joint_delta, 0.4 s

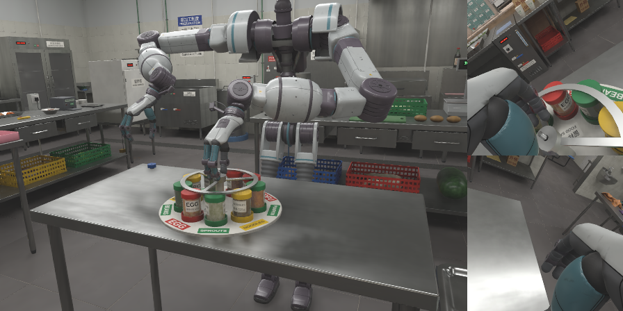R joints 32 91 -45 132 32 -70 97, 484 -481 162, 1 0 -100, 78 -62 1, 66, tips 21 15 153, 30 102 155, 6 102 154. L joints 69 27 -72 101 24 -79 67, 721 -26 123, 4 0 -100, -100 4 -4, 52, tips 21 -22 153, 30 -94 155, 5 -95 155. Torso joints 539. Base. Camera 1666 423 445, -89 -37 -25, -38 92 -3

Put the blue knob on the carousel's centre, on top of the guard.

R440480447507421428691500t500500500i500500500m500500500 L513546519553536476487523t500512500i500488500m500489500 B500500500
